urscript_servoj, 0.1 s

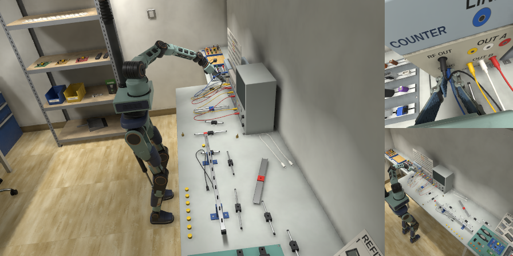R joints -71 86 -49 53 21 30 56, 620 510 62, 66 0 -75, 0 -100 0, 11. Torso joints 443. Base. Camera 342 -1589 994, -1 84 -55, 99 -6 -10
servoj([-1.2471, 1.4961, -0.8637, 0.9212, 0.3671, 0.5185, 0.9817])
rq_move(235)
set_torso([0.443])
set_base([0.000, 0.000, 0.0000])

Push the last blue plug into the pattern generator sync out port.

servoj([-1.2410, 1.4927, -0.8572, 0.9129, 0.3661, 0.5333, 0.9734])
rq_move(207)
set_base([0.000, 0.000, -0.0003])
